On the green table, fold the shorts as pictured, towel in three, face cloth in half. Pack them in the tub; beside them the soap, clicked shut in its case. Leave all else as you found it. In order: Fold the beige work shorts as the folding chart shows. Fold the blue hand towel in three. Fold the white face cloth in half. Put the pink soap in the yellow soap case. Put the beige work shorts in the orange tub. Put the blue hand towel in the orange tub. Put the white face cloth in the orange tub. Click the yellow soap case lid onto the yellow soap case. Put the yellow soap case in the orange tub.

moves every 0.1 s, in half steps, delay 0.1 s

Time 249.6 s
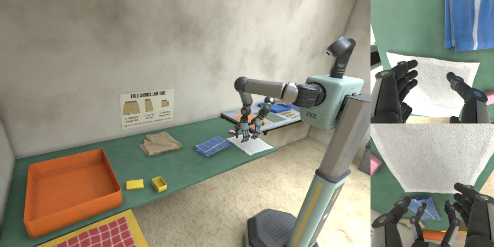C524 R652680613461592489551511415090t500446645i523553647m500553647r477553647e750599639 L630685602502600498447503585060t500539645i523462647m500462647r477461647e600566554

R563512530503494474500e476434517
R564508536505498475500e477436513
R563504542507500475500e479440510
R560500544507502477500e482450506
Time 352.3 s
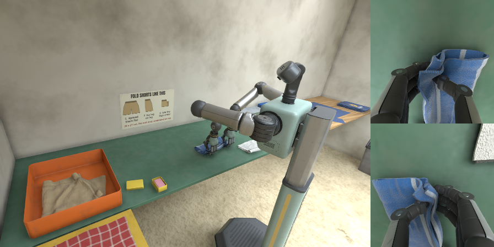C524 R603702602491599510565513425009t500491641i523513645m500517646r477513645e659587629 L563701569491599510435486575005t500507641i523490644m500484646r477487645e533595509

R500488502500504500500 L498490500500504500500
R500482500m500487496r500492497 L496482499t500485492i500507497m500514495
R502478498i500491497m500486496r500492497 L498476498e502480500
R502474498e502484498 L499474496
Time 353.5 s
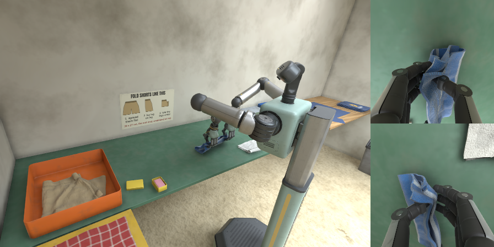C524 R602686602491599511563514424008t500491642i523511645m500516646r477511645e662577628 L562685570491599511437486577004t500507641i523491644m500485646r477491645e532583507

R494456499502504502500 L489456502502502500500
R492454498502504500500e502470492 L487456503502504502500
R492454498502504500500e502470492 L485456503500504502500
R490454498502506502500e500474492 L483454504502504502500
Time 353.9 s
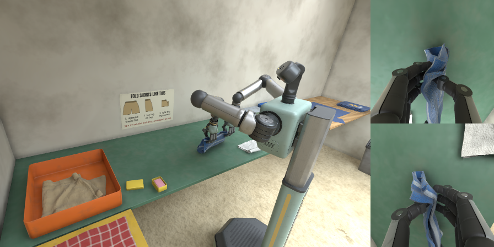C524 R600677603490599512561516422008t500491642i523511645m500516646r477511645e663572627 L560676571490599512439484578004t500507641i523491644m500485646r477491645e532578504

R488454497502506502500 L480452506502506502500e504460489
R486454497502506502500m500486495 L478454506502508502500e510452490
R484454497502508502500 L476456507502508502500e509458488
R482456496503510503500 L472456508502508502500
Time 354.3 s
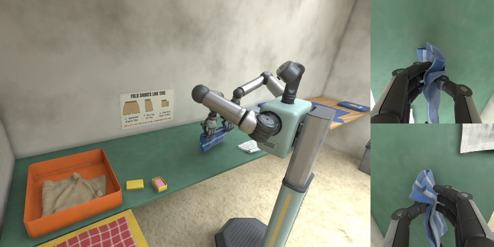C524 R597667603489598513558517420007t500491642i523511645m500516646r477511645e664566625 L556666572489599514443483580004t500507641i523491644m500485646r477491645e533569501

R480458496503512503500 L469456510503508503500
R477458495503512503500 L465458511503510503500
R477460493502512502500e478466477 L463462512503512503500
R473462494502512502500e478456471 L460464514503514505500
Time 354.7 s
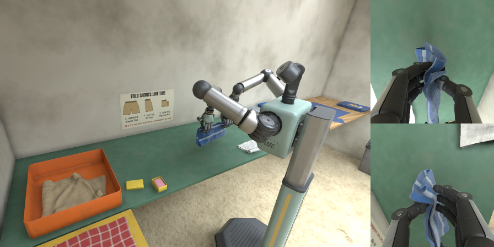C524 R593658602488598516551520416007t500491642i523510645m500516646r477511645e662561622 L549657575489598516449480584004t500507641i523491644m500485646r477491644e533564498

R471464494503514503500e475464472 L458464515503514505500i500506498
R469468493503516505500 L458466515503514503500
R467470493503516505500 L455470517503514503500
R466472495503516503500e465476472 L453474521503516505500
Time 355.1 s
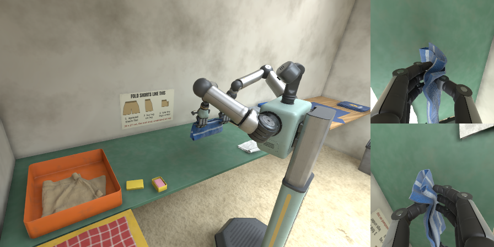C524 R586651601488597519542523412007t500491642i523510645m500515646r477511645e657553617 L540650579488597520458477588004t500507641i523492644m500485646r477492644e533561495

R464474494505516503500e463468463 L450476522503516505500
R462476494505516503500e462476465 L451478520503516503500
R460480494503516503500e461490471 L451480520505516503500
R460482496503518505500e461496473 L452482522505516503500e498510508
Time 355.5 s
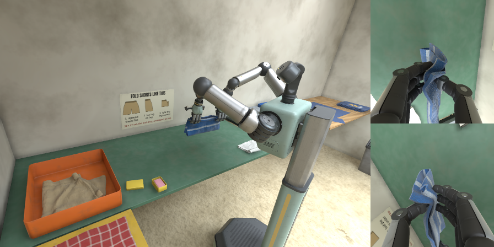C524 R578645601488596524531526408007t500491642i523510645m500515646r477511645e650548610 L529645584488597523470474592004t500507641i523492644m500485646r477492644e534559495

R460486496503518505500 L452484524503516503500
R460488496503516503500 L454488525503516503500
R460490496503516503500e457494462 L454488525505516503500
R460490496503516503500e459488454 L456490523503516503500
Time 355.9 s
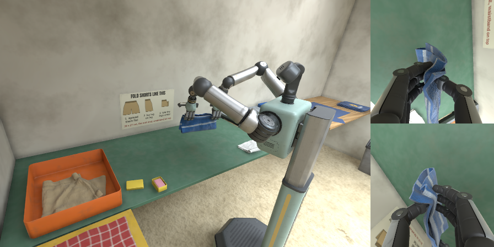C524 R569642600489596527518529406007t500491642i523510645m500516646r477511645e641547604 L518642589490596527482471594004t500507641i523493644m500485646r477492644e534561496

R462490496505516503500e460496459 L456492523503514503500
R464494496503514503500e460506469 L460494522503514503500
R465496499503514503500 L462496523503514503500
R467496501503512503500 L465496521503512503500
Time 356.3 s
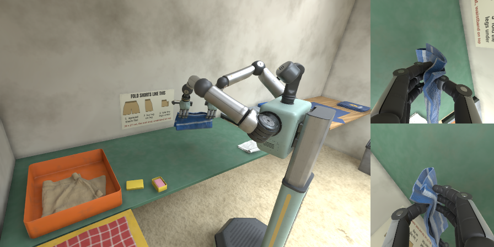C524 R560641600491595531507532405007t500491642i523510645m500516646r477511645e633546595 L508640595492595531493469595004t500507641i523493644m500485646r477492644e535562501

R471498500502510500500 L470498518504510501500
R474496498502510500500 L472496516504510501500t500485493
R478498497502510502500 L479496514502508502500
R488498499502506502500 L488496508502504502500i500506498m500514495
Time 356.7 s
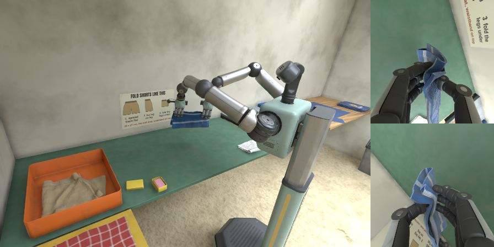C524 R552641600494594533499533406007t500491642i523510645m500516646r477511645e626548590 L501640599494594534502466594004t500506641i523493644m500485646r477492644e537565506

Rr500491496 Lt500485492m500515495r500507498
L502498498
hold
Rt500517492 Li500507498
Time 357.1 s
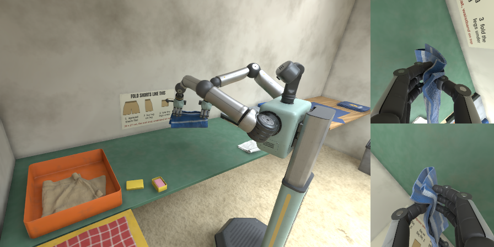C524 R550641600494594534497534406007t500491642i523509645m500516646r477511645e624549588 L499640601494594534504466594004t500506642i523493644m500484647r477492645e538566507

Lt500484491m500516494
hold
Ri500492497m500485495 Li500506497r500508497
Rt500517491
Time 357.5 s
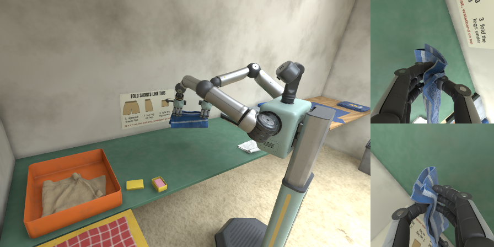C524 R550641600494594534497534406007t500491642i523510645m500516647r477511645e624549588 L499640601494594534504466594004t500506642i523494645m500485647r477492645e538566507

Rr500490496
Ri500491496
hold
hold
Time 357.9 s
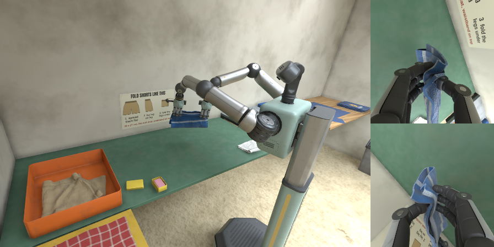C524 R550641600494594534497534406007t500491642i523510645m500516647r477511645e624549588 L499640601494594534504466594004t500506642i523494644m500485647r477492645e538566507

hold
B502502501
B506506505
B512511511
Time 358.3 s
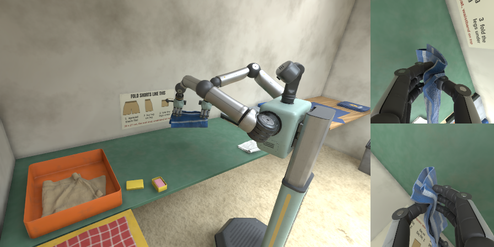C524 R550641600494594534497534406007t500491642i523510645m500516647r477511645e624549588 L499640600494594534503466594004t500506642i523494644m500485647r477492645e538566507

B518517517
B524523521
B529528526
B533533531
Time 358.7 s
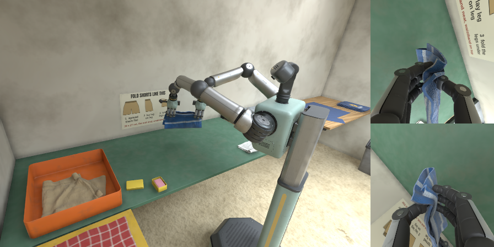C524 R536641595492594533501534406007t500491642i523510645m500516647r477511645e609549587 L484640593492594534499466594004t500506642i523494644m500485647r477492645e528566502

B537537535
B541541538
B544544541
B547547544
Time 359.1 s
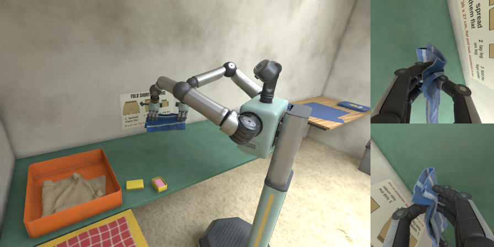C524 R503641581489594533511534406007t500491642i523510645m500516647r477511645e578549580 L452640574488594533490466593004t500506642i523494644m500485647r477492645e505566487

B548548545
B549550546
B549550547
B549550547
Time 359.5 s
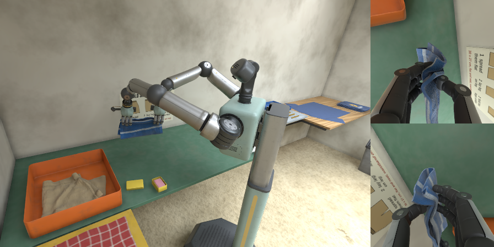C524 R462641557485594531523534409007t500492642i523510645m500516647r477510645e537549566 L412640543484594531477466591004t500506642i523494644m500485647r477492645e477566464

B548549546
B547547544
B545545542
B542542539
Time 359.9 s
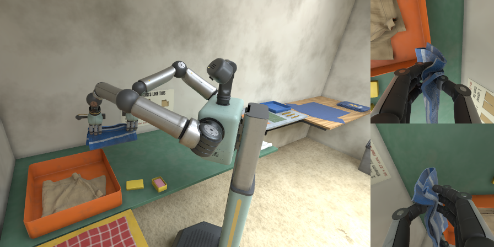C524 R425641526480594528536534413007t500492642i523510645m500516647r477510645e497549547 L378640506480594529465466587004t500506642i523494644m500485647r477492645e452565437

Rm500484494 B538538535
B535534532
B531530529
B525524524
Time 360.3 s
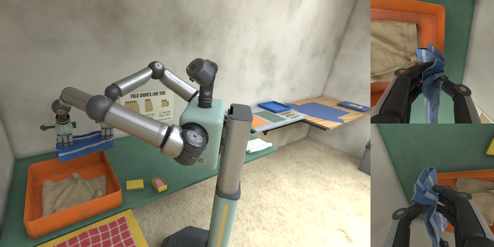C524 R398641499477594526545534417007t500492642i523510645m500516647r477510645e468549527 L353640473477594526455466583004t500506642i523494644m500485647r477492645e435565413

B519519518
B514514513
B509508508
hold
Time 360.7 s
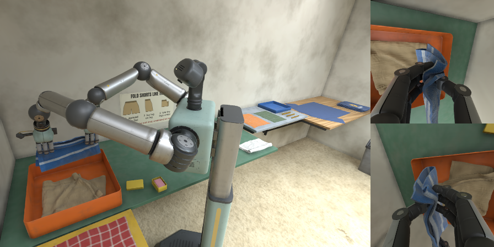C524 R385641483476594525550534420007t500492642i523510645m500516647r477510645e454549516 L342640454476594525450466580004t500506642i523494644m500485647r477492645e428565399

hold
hold
hold
hold
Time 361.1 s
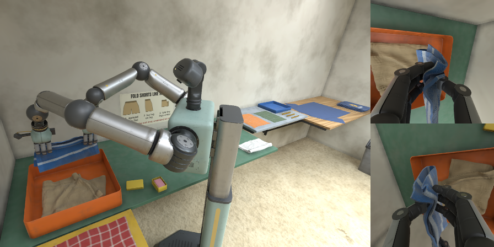C524 R385640482475594524550534420007t500492642i523510645m500516647r477510645e452549515 L342640454475594525450466580004t500506642i523494644m500485647r477492645e427565399

hold
hold
hold
hold
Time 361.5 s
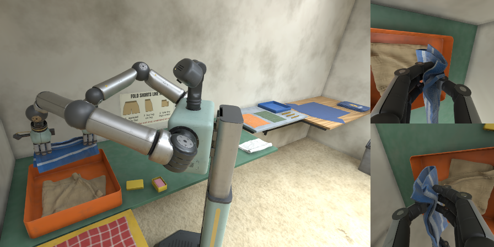C524 R384641482476594525550534420007t500492642i523510645m500516647r477510645e452549514 L342640453476594525450466580004t500506642i523494644m500485647r477492645e427566399

R504498501 L504498501
hold
hold
hold
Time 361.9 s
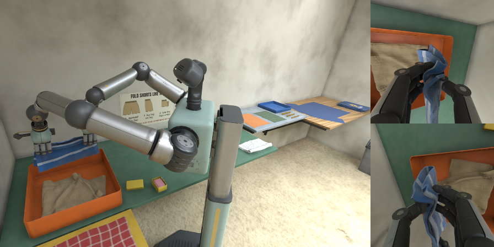C524 R385641482476594525550534420007t500492642i523510645m500516647r477510645e452549514 L342640453475594525450466580004t500506642i523494644m500484647r477492645e427566399

hold
hold
hold
hold
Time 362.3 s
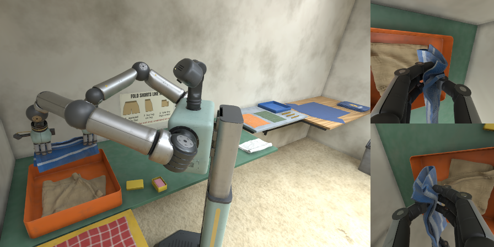C524 R385641482476594525550534420007t500492642i523510645m500516647r477510645e452549514 L342640453475594525450466580004t500506642i523494644m500484647r477492645e427566399

R502508502502500500500 L504506499
R502518502 L502516498502500500500
R502522500502500502500 L502522500
R504522501502500502500 L502522500503502503500
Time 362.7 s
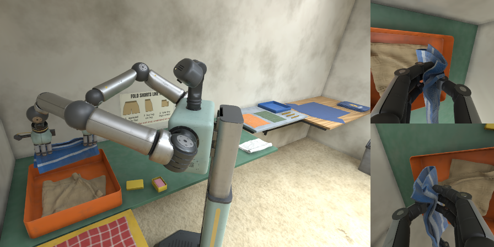C524 R384643482475594525550535421007t500492642i523510645m500516647r477510645e451550514 L342642453475594525450465579004t500506642i523494644m500484647r477492645e427567398

R504522501 L504522501
R504522501502500500500 L502522498
R502524500504500501500 L502524500502500500500
R502526500 L502526500
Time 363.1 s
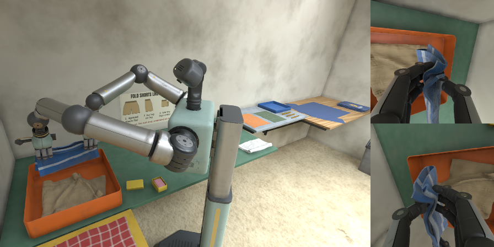C524 R384648482475593527549536421007t500492642i523510645m500516647r477510645e450553513 L342647453475593527451464579004t500506642i523494644m500484647r477492645e426569395

R502526500 L502526500
R504526501500500502500 L504524501
R506528501 L504526499
R506528501 L504528499
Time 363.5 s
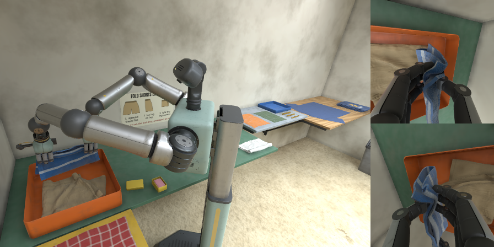C524 R384654482474593528549537421007t500492642i523510645m500516647r477509645e448556512 L341653453475593527451463579004t500506642i523494644m500484647r477492645e425573395

R504528499 L505528497
R505528497 L505528495
R507528495 L508528493
R510528492 L510526492
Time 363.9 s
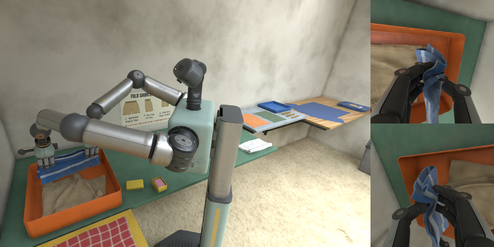C524 R385661481474592528549537421007t500492642i523510645m500516647r477509645e446560512 L342660453475593527451463579004t500506642i523494644m500484647r477492645e424576393

R513524486 L513522486
R516520483e496510479 L516520481
R517518479500500498500e497512477 L518518475
R520514476499500496500 L518516475500500498500
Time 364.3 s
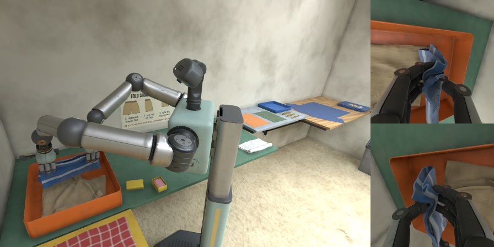C524 R387666478474592528549537421007t500492642i523510645m500516647r477509645e445563510 L344665450475593527451463579004t500506642i523494644m500484647r477492645e424578389

R520514476499500496500 L518514475499500496500
R519516479498500498500 L517514477
R519518479498500498500 L519516479498498498500
R519518479499500496500 L519518478499498496500
